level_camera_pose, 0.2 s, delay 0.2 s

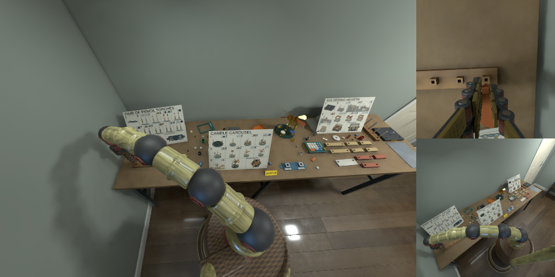R -519 844 473, 1 100 2, -100 1 -3, 11. Base. Camera 936, 1 79 61, 100 -1 0
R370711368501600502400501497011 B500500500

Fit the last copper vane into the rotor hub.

R370700368501600501400501497008
